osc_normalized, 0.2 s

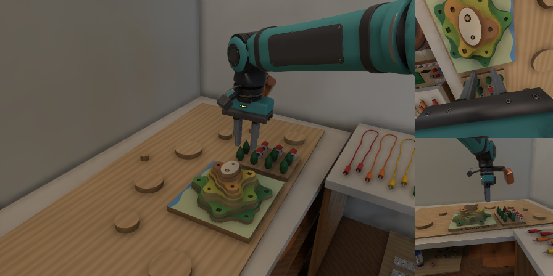R 738 -79 83, 0 0 -100, 90 44 0, 30. Camera 184 407 503, 73 -49 -49, -56 -83 -1

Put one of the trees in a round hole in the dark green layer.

[0.099, -0.182, -0.127, 0.000, 0.000, 0.000, 0.45]
